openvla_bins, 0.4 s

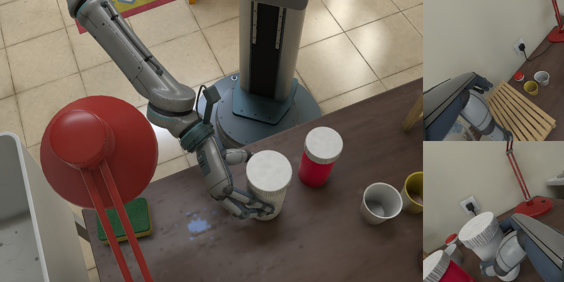R 96 81 737, 92 29 26, -15 88 -45, 60, tips 14 9 123, 20 85 123, 4 84 123, -13 84 120, -28 83 106. L 448 -134 581, 6 47 88, -13 -87 47, 93, tips 15 10 122, 21 -103 119, 4 -105 123, -13 -106 119, -28 -102 98. Camera 782, -6 -47 -88

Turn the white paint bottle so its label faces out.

126 144 120 126 104 84 125 128 129 127 128 129 128 128 129 128 128 128 128 128 128 128 128 128 128 128 128 128 255 128 128 128 128 128 128 128 128 128 128 128 128 128 128 128
